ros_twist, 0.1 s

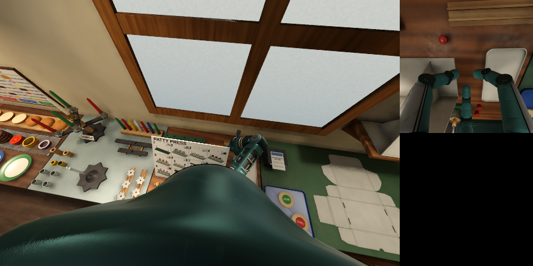R 432 -137 110, -6 4 -100, -52 -86 0, 33, tips 0 -25 152, 22 12 152, -22 12 153. Base. Camera 95 11 887, 51 9 -86, 17 -99 0

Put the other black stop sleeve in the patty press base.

twist: {linear: {x: 0.080, y: 0.155, z: -0.006}, angular: {x: 0.01, y: 0.06, z: 0.66}}
gripper: {position: 0.034}
thumb: {thumb_x: 0.000, thumb_y: 0.000, thumb_z: 0.000}
index: {index_x: 0.000, index_y: 0.000, index_z: 0.000}
middle: {middle_x: 0.000, middle_y: 0.000, middle_z: 0.000}
cmd_vel: {linear: {x: 0.000, y: 0.000}, angular: {z: 0.00}}
